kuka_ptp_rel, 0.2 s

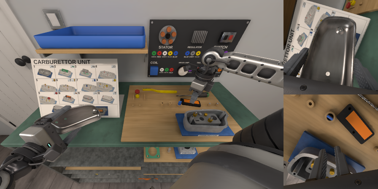R joints 99 104 -98 118 -91 92 1, 282 -461 108, -1 1 -100, 24 -97 -1, 17. L joints 94 48 -128 129 -36 -42 -141, 446 45 135, 71 -68 -20, -25 3 -97, 89. Torso joints 407. Base. Head -33 40. Camera 112 -46 449, 64 -42 -64, -54 -84 0

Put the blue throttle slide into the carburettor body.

R: PTP_REL {A1 -3.10, A2 -6.88, A3 -1.18, A4 -5.47, A5 -0.90, A6 -4.41, A7 -20.98}
L: GRIP(79.0)
